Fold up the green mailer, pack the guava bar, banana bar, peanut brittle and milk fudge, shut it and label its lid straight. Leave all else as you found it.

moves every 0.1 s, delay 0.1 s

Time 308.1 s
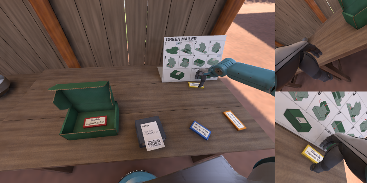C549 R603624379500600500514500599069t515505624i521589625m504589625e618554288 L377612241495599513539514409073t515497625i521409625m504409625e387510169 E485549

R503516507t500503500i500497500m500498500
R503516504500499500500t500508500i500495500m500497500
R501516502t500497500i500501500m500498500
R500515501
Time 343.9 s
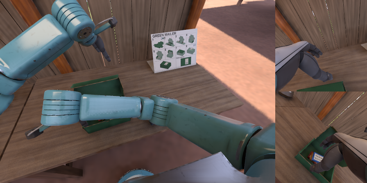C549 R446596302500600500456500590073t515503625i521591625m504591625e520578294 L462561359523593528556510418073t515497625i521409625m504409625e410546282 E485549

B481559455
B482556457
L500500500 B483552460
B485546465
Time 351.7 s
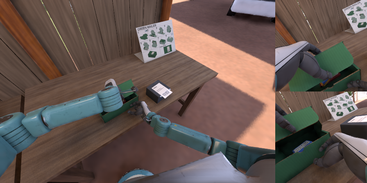C549 R490636334414547520522500597018t515524624i515570626m506543574e588604265 L474607342515592537556523420074t516494625i521406626m504402625e414573274 E485549

L492510510497500498500
L493508510496500497500
Ri499501500 L494507509495500496500t499497500i500501500m500501500
L495506507495500496500m500501500
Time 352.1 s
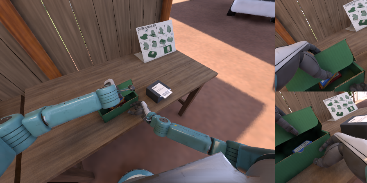C549 R490636334414547520522500597018t515524624i515571626m506543574e588604265 L472611346518593533557517420072t516493625i521408626m504404625e413573273 E485549

L497503504i500501500
Ri500500499 L498501502499500499500i500501500m500501500
Ri500499500 Lt500497500
Li500501500m500501500
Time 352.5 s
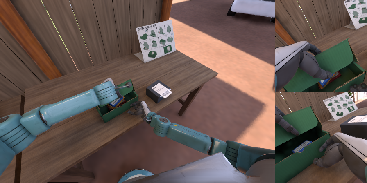C549 R490636334414547520522500597018t515524624i515571625m506543574e588604265 L471612347522593529557512419071t516492625i521408626m504404625e413573273 E485549

Ri500499500 Lt499496499
Li500502500m500501500
Lm500502500
Lt499495500i500504500m500503500
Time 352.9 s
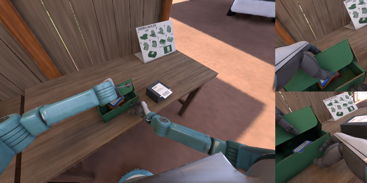C549 R490636334414547520522500597017t515524624i515570625m506543574e588604265 L471612347522593529557512419070t516491624i521409626m504405625e413573273 E485549

L501503499501500501500m500504500
L502505498503499503500t499494500
L502507498i500504500
L499507502500500500500m500503500
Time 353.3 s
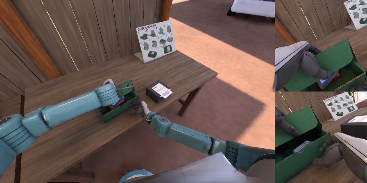C549 R490636334414547520522500597017t515524624i515570625m506543574e588604265 L471613347519593532558516420067t516490625i521410626m504406625e413574273 E485549

L499508501500500500500
L502511497505500503500e502504499
L506512493508500506500
L507512491507500505500
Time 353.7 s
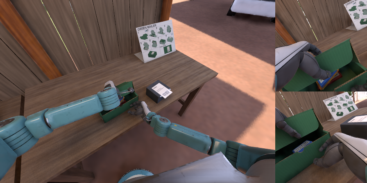C549 R490636334414547520522500597017t515524624i515570625m506543574e588604265 L471615347516591537557522421066t516490624i522411626m505407625e414575272 E485549

L507510491504500503500t500496500
L506508492502500502500i499504500m500504500
L505505495t501496500
hold
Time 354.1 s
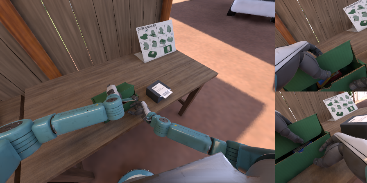C549 R490636333414547520522500597017t515524624i515569625m506543574e589604265 L473618344511590543556530423067t515489624i521409625m505404625e416578271 E485549

L502502498
hold
hold
L503503497496500497500m499506500
L504504495494500495500t501497500i500503500m499504500
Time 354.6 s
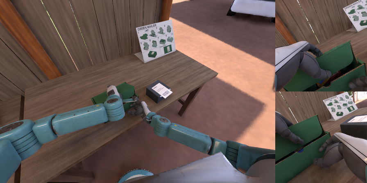C549 R490636333414547520522500597017t515524624i515569625m506543574e589604265 L473618344511590543556531423067t516489625i521409625m505404625e416578271 E485549

L503504496495500496500t500499500i500501500m500502500
Ri501501501 Lt500501500i500499500m500501500
Lt500501500i500498500m500501500
Lt500501500i500498500m500500501
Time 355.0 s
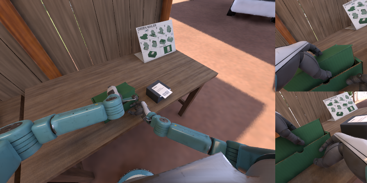C549 R490636334414547520522500597017t515524624i515569625m506543574e588604265 L474619343514591539557524422071t516491625i521409625m505401625e416578271 E485549

Lt500501500i500498500m500500501
Lt500502500i500496500m500498500
Lt499501500i500496500
Ri499502500 L501501500499501499500t499501500
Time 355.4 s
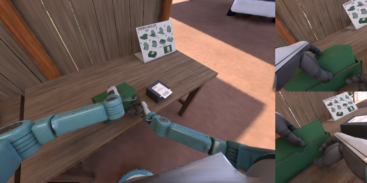C549 R490636334414547520522500597017t515524624i516569626m506543574e588604265 L474619342514591538557524422077t516495624i521405625m505399625e416578271 E485549

L502502499495501496500i500501500
L503503497490500493500i500503500
L504506494489500492500m500502501
L505508492490500493500i500503500m499504501
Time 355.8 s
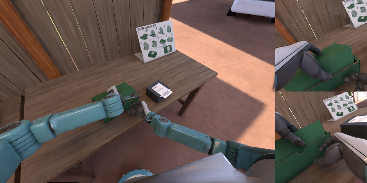C549 R490636334414547520522500597017t515524624i515569626m506543574e589604265 L475620342519593532558516420081t515496624i521404625m505395624e415578271 E485549

L504507494492500494500i500501500m499507501
Ri499502500 L503505497493500495500m499508502e499498501
L502507499m498510502
L501507499m498511502
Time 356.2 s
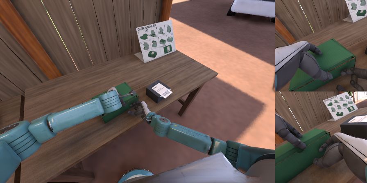C549 R490636334414547520522500597017t515524624i515569626m506543574e589604265 L476621340527594522559502419081t515496624i521406625m506393624e415578271 E485549

Ri500502500 L502507498m498511501
L502506498m499510501
hold
hold
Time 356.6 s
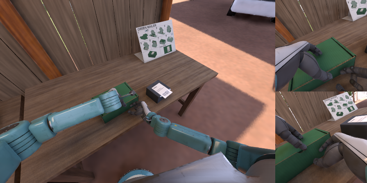C549 R490636334414547520522500597017t515524624i515569625m506543574e589604265 L476623340527594522559502419078t515496624i521406625m505399625e415579271 E485549

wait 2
R500500501i500502500
Lm499504501
hold
Lm499502501
hold
Lm499501502
R504497496 L501495500
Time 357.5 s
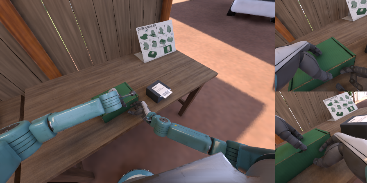C549 R490636334414547520522500597017t515524624i515569625m506543574e589604266 L476623339527594522559502419077t515496624i521406625m505401625e415579271 E485549

R510490488500499500500i499502501e517492498 L501479500m499501501
R523484490501492494500i500500501e535476513 L493471503495509501500t500495500i500507500m500507499
R537480501503479484500i500498500 L479479506488524505500t500489500i500512500m500509499
R548481513506470479500 L469488509486534506500t500489500i500513500m500510499
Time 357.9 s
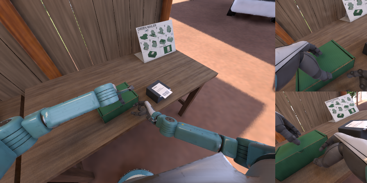C549 R497631330416552513514497599018t515524624i515571626m506543574e596600267 L474615340527595514551498414071t515493624i521410625m504405626e413575272 E485549

R555482517510467482500 L466491510488538505500t500490500i500513500m500512500
R558481516516469489500 L467492508493539504500t500491500i500512500m500512500
R560481515521472496500 L468493505498538503500t500492500i500505500m500512500
R556484513525476499500 L470495504501535503500t500498500i500505500m500512500
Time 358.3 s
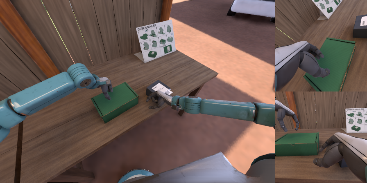C549 R517625335428569492473483595017t515524624i515569625m506543574e616569283 L462612342520597488506487401046t515482625i521424625m504418625e401564271 E485549

R549486510527484500500 L474496503503532503500t500498500m500505500e487489494
R543488507527491502500 L476497502504530503500t500501500i500500501
R539490506528498503500 L475497501506529503500t500496499i500502499m500500499
R536491506530504503500 L474497501508530502500t500499500i500501500m500502500
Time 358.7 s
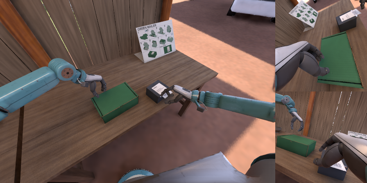C549 R541618340429571504451447570017t515524624i515569625m506543574e623563275 L448610343508599485456490411036t515478625i521428626m504427625e395559268 E485549

R535492506532511503500 L473498501510531502500t500498500i500503500
R534492505534515503500 L473498500511531503500t500495499i500504500m500502500
R527496503526513502500 L480498499509524502500t499500500i499500500m500501500
R514499501512507501500 L491499500505512501500t500501500i500499500
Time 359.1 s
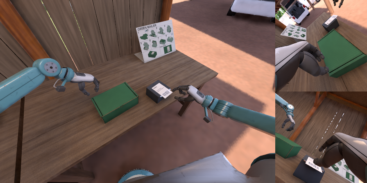C549 R555614344431557545462419544017t515524624i515569625m506543574e625570261 L437609344501600498423499437029t515475624i521432625m504429625e392560265 E485549

hold
R499501501500501500500
hold
hold
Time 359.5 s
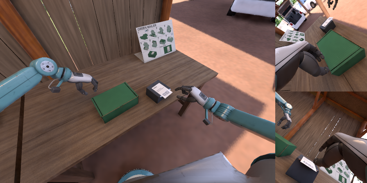C549 R557614345433554551464416541017t515524624i515569625m506543574e624574257 L436609344500600500419500442031t515476624i521430625m504429625e392560264 E485549

R500500500 L500500500
Rt500501500
R498506502t500505500i500495500
R495515506
R493520509t500505500i500495500
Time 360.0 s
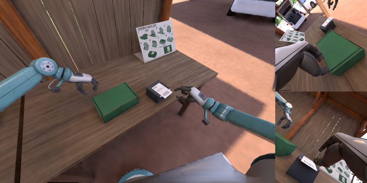C549 R556615345433554551464416541014t515527624i515567626m506543574e624575257 L436609344500600500419500442031t515476624i521430625m504429625e392560265 E485549

R492522510500499500500t500504499i500495499
R491521510t501512496i502488496m500500497
R490519512t500503499i500496499m500501500
R487515514t501508498i501492498m500500498
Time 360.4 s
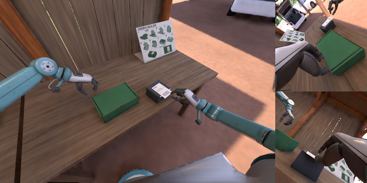C549 R553624350432553550464416540000t516536622i516558623m506544573e618582261 L436609344500600500419500442031t515476624i521430625m504429625e392560265 E485549

R485511516t501512496i502488496m500500497
R488507513t499494502i499506502m500500501
Rt499491503i498510503
Rt499493502i498513503m500500502
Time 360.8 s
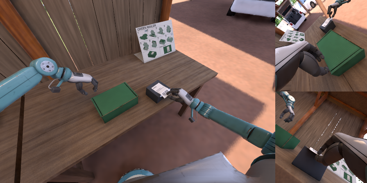C549 R548628354432553550464416540000t516536623i517553623m506544571e612587266 L435608344500600500419500442031t515476624i521430625m504429625e392560265 E485549

Rt499495501i499505501m500500501
R501500499t500499500i500501500
Rt500501500
Rt500506500i500496500
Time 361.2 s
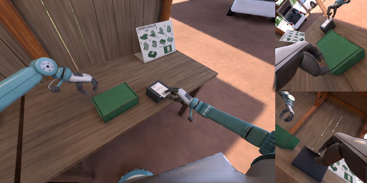C549 R547628355432554550464416541010t515529625i515564626m506544574e611588267 L436609344500600500419500442031t515476624i521430625m504429625e392560265 E485549

Rt500506500i500495500
Rt500506500i500495500
Rt500505500i501494500
Rt500505500i501495500
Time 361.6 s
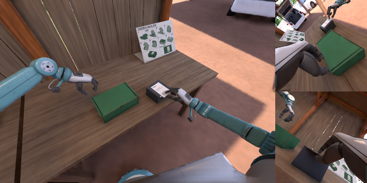C549 R548629355432554550464416541001t515535625i516559626m506544574e611588267 L436609344500600500419500442031t515476624i521430625m504429625e392560265 E485549

Rt500505500i500497500
Rt500505500i500500499
Rt500502499i500495499
Rt500504498i501492498m500500498
Rm500500497
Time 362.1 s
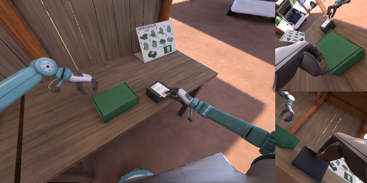C549 R548629355432554550464416541000t515540625i516558626m506544574e611588267 L436609344500600500419500442031t515476624i521430625m504429625e392560265 E485549

Rm500500497
Rt501505498m500500497
R500500500m500500497
R500498500m500500497
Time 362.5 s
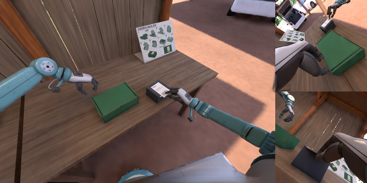C549 R548628355432553550464416540000t515540624i516556626m506544570e611588267 L436609344500600500419500442031t515476624i521430625m504429625e392560265 E485549

R500495500m500500497
R501493500
R501492500
R500488500
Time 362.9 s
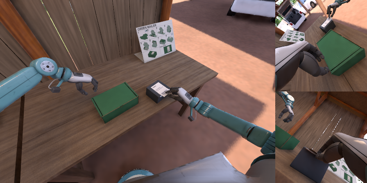C549 R548627355432554550464416541000t515541624i516555626m506544567e612587266 L436609344500600500419500442031t515476624i521430625m504429625e392560264 E485549

R500484500
R500483500
R500482500t500502500
R500477500t500503500
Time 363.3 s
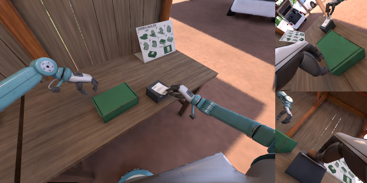C549 R548621356432554550464416541000t516541623i516553625m506544567e615584266 L436609344500600500419500442031t515476624i521430625m504429625e392560265 E485549

R501471499t500503499
R501470498t500504499
R501472499
R501483499
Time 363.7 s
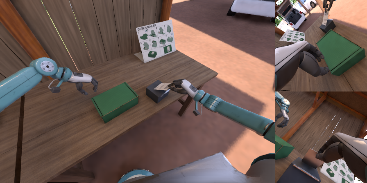C549 R548610355432554550464416541000t515541624i516553625m506544567e620578265 L436609344500600500419500442031t515476624i521430625m504429625e392560265 E485549

hold
R500500500
hold
hold
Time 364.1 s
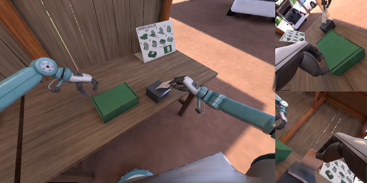C549 R548606355432554550464416541000t515542624i516553625m506544567e621575264 L436609344500600500419500442031t515476624i521430625m504429625e392560265 E485549

R489500498501500501500
R472501496503501503500
R460503494504502504500
R456503493504502503500
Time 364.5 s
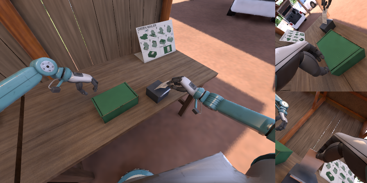C549 R545606354432552551465415540000t515542624i516553625m506544567e619579264 L436609344500600500419500442031t515476624i521430625m504429625e392560265 E485549

R456502493504502503500
R457501494504502503500
R457502494503501503500
R457502493503501503500
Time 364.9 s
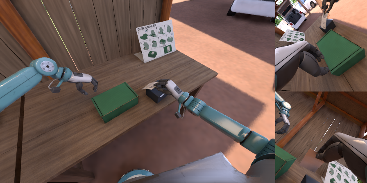C549 R524606352431545556471411535000t515542624i516553625m506544567e607593262 L436609344500600500419500442031t515476624i521430625m504429625e392560265 E485549

R457502493503501503500
R457501493503501502500
R457501494503501502500
R457501494503502502500
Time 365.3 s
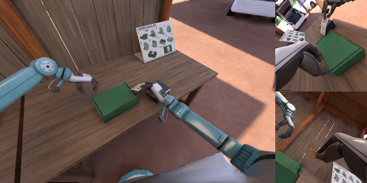C549 R506607349430540559475408532000t515542624i516553625m506544567e592604260 L436609344500600500419500442031t515476624i521430625m504429625e392560265 E485549

R457501494502502502500
R457501494502501501500
R457501493502501501500
R457500493502502501500
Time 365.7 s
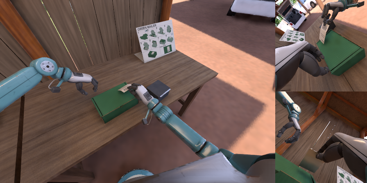C549 R487607346430536562478407529000t515542624i516553625m506544567e575610259 L436609344500600500419500442031t515476624i521430625m504429625e392560265 E485549

R468499495
R485500497
hold
hold
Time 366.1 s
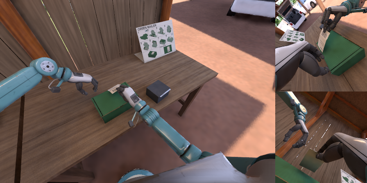C549 R474607344431534564480406527000t515542624i516553625m506544567e563612257 L436609344500600500419500442031t515476624i521430625m504429625e392560265 E485549

R500500500
R500501500 L502501501
R500506500500502500500 L510501507
R501512499500503500500 L519502514
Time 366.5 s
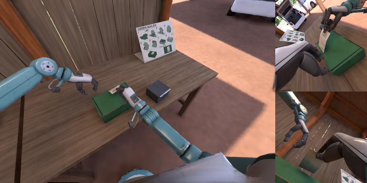C549 R474607344431534564479406527000t515542624i516553625m506544567e563612257 L436609344500600500419500441031t515476624i521430625m504429625e392560265 E485549

R501515498 L524502517
R502514498499501500500 L524502517
R501512499497501498500 L524502517
R501509499494501496500 L523502517500499500500
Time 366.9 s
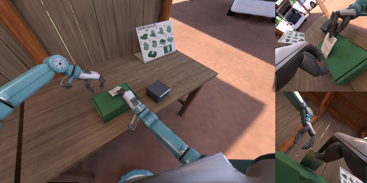C549 R474613344433534566480406529000t515542624i516553625m506544567e560613254 L445610350500600500419500442031t515476624i521430625m504429625e400561271 E485549

R501506499490500493500 L523503516e523495516
R501503500487500491500 L524503516
R500502500486500490500 L524502517
R500502500486500491500t502504499 L522503515
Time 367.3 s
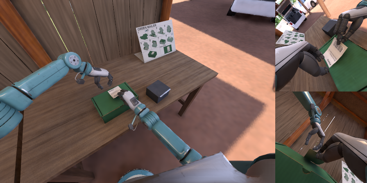C549 R475616343437549561472413541000t515542624i516553625m506544567e562613253 L455611357500600500419500441031t515476624i521430625m504429625e411559278 E485549

R500503500486500491500 L514508507
R500503500487500491500 L507515499
R500502500 L504518495
R500501500498500498500 L504517494
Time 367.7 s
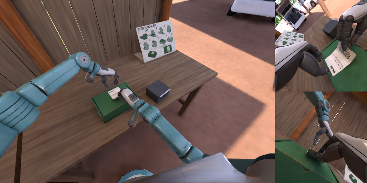C549 R475618343445568549461427557000t516542624i516553625m506544567e562612255 L461614361500600500419500441031t515476624i521430625m504429625e419560281 E485549

L503514496
L501513498
L500511499
L500511500
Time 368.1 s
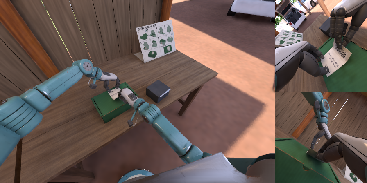C549 R475618343447570548460429558000t516542624i516553625m506544567e562612256 L462620359500600500419500441031t515476624i521430625m504429625e419564280 E485549

L501511500
L501510499
L500510498
L499510499i500499500
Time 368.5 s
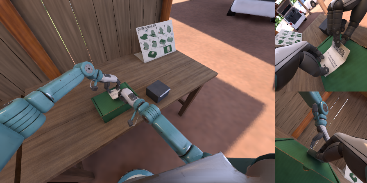C549 R475618343447569548460429558000t516542624i516553625m506544567e562612256 L463623360501600500419501441032t515477624i521430625m504430625e420565281 E485549

hold
hold
Rt500503499i500497499 Lm500498501
Rt500501500i500499500
Rt500499500i500501500 Lt501499501
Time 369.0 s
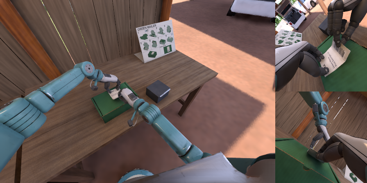C549 R475619343446569548460429558000t516542624i516554625m506544567e562612256 L463623360500600500419500441032t515477624i521430625m504430625e421565281 E485549

Rt500498500i500501500 Li500498500
Rt500498500i500502500
Rt500497500i499503500 Li500499500
Rt500492500i499507500m500500502 Li500501500m500498501
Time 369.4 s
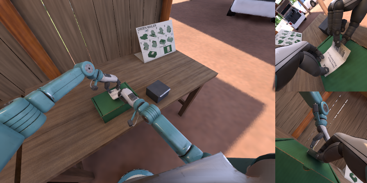C549 R475618343446569548460429558000t516540624i516555626m506544567e562612256 L463623360500600500419500441032t515477625i521429625m504430625e421565281 E485549

Rt500487500i499510500 Lt501499500
Rt500487500i499508500m500500502
Rt500489500m500500502
Rm500500502 Lm500497501
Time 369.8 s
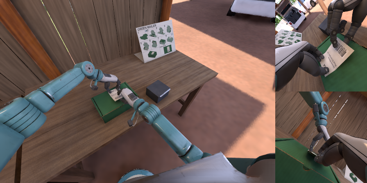C549 R475619343446569548460429558010t515529624i515563625m506544569e562612256 L463623360500600500419500441032t515477625i521430625m504430625e421565281 E485549

Rm500500502
Rt500498500m500500502
Rt500503500m500500502
Rt500505500m500500502
